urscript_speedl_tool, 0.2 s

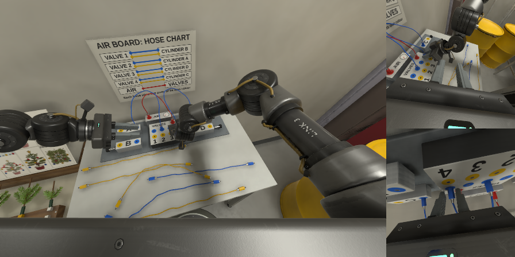R -84 580 466, -23 67 71, -95 0 -32, 25. L -206 389 285, 84 44 30, 34 -1 -94, 28. Base. Head 0 53. Camera 649, 0 80 61, 100 0 0

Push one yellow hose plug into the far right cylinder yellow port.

speedl(in_tool([-0.011, 0.002, -0.052, 0.00, 0.00, 0.00]), a=5) # right
rq_move(198) # right
speedl(in_tool([-0.003, 0.013, 0.019, 0.00, 0.00, 0.00]), a=5) # left
rq_move(191) # left
set_base([0.000, 0.000, 0.00])
set_head([0.00, 0.00])
